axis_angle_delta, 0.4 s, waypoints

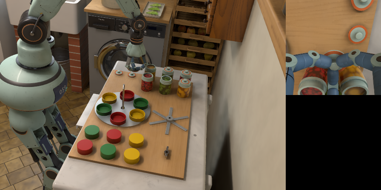R 409 159 86, 1 0 -100, 51 86 1, 10, tips 0 -12 132, 12 6 132, -12 6 132. Base. Camera 632 -1138 885, -10 80 -59, 98 18 8

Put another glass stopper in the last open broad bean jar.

position: 8.2 -1.6 3.8; rotation: -0.12 0.89 -0.45 0.2; gripper: 0.0; thumb: 0.0 0.5 -0.3; index: -0.9 -0.4 -0.5; middle: 0.9 -0.5 -0.6
base: 0.0 0.1 0.0
